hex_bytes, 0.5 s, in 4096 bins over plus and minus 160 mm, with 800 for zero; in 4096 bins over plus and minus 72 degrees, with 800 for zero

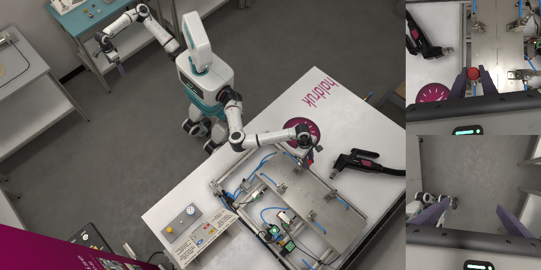R -619 1477 1200, 0 100 0, -67 0 74, 128. L 459 1491 549, 30 92 -26, -65 0 -76, 31. Base. Camera 1740, -5 90 44, 100 6 0

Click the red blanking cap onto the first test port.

8008008008008008000007E97F075C8027F77FF9D9800800800
